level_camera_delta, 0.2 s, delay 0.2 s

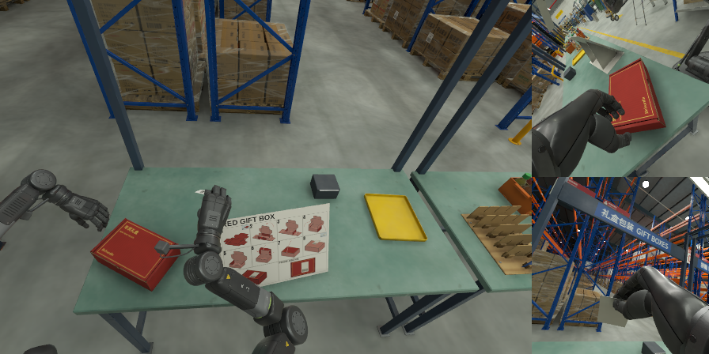R -114 593 496, -19 45 87, 27 -83 48, 0, tips 15 41 124, 20 51 125, 3 54 126, -12 58 121, -28 53 109. L -546 851 532, 0 100 1, -99 0 11, 36, tips 15 -21 124, 21 -72 125, 4 -72 125, -12 -73 122, -28 -75 109. Base. Camera 1014, 7 71 70, 100 -9 0

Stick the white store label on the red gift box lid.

R501500500500500500501t501509497i500491496m500498499r500500500l500500500 L500500500500500500501t500500500i500500500m500500500r500500500l500500500 B495597460
